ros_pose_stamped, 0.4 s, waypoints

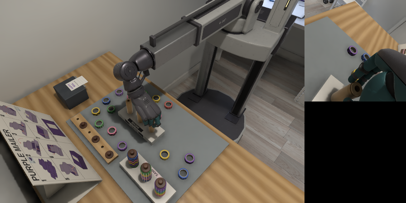R 717 -5 110, 0 -1 -100, 9 100 -1, 26, tips 15 27 122, 24 68 123, 6 68 123, -9 31 78, -18 32 70. Base. Camera 1087 303 805, -49 -41 -77, -62 78 -1
pose: {position: {x: 0.7174, y: -0.0047, z: 0.1100}, orientation: {x: 0.047, y: 0.999, z: -0.007, w: 0.003}}
gripper: {position: 0.0265}
thumb: {thumb_x: 0.0150, thumb_y: 0.0270, thumb_z: 0.1218}
index: {index_x: 0.0236, index_y: 0.0684, index_z: 0.1234}
middle: {middle_x: 0.0058, middle_y: 0.0685, middle_z: 0.1231}
ring: {ring_x: -0.0087, ring_y: 0.0313, ring_z: 0.0782}
little: {little_x: -0.0183, little_y: 0.0320, little_z: 0.0704}
base: {forward: 0.0000, left: 0.0000, turn_left: 0.000}

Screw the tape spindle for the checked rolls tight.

pose: {position: {x: 0.7190, y: -0.0039, z: 0.1104}, orientation: {x: -0.331, y: 0.943, z: 0.002, w: -0.005}}
gripper: {position: 0.0254}
thumb: {thumb_x: 0.0151, thumb_y: 0.0271, thumb_z: 0.1218}
index: {index_x: 0.0235, index_y: 0.0676, index_z: 0.1233}
ring: {ring_x: -0.0092, ring_y: 0.0317, ring_z: 0.0776}
little: {little_x: -0.0175, little_y: 0.0329, little_z: 0.0709}
base: {forward: -0.0007, left: 0.0004, turn_left: 0.000}
